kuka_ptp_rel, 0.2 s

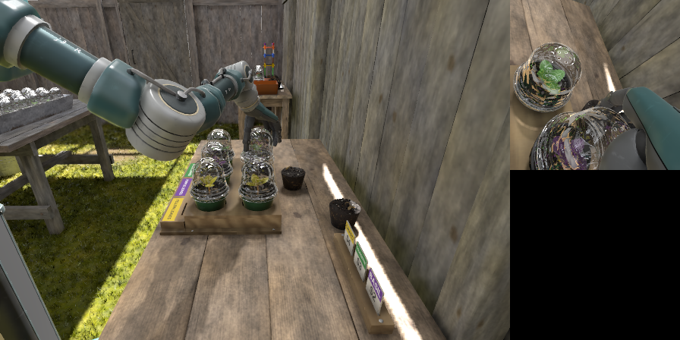R joints 52 13 -64 80 32 -68 34, 604 80 175, -5 -3 -100, 91 42 -6, 85, tips 15 -4 124, 21 96 125, 4 95 125, -12 89 122, -28 91 108. Torso joints 854. Base. Camera 312 -679 470, 31 85 -43, 94 -35 -1

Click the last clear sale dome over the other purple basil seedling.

PTP_REL {A1 1.28, A2 -3.18, A3 -1.00, A4 -6.59, A5 1.44, A6 -1.23, A7 -2.66}
GRIP(69.4)
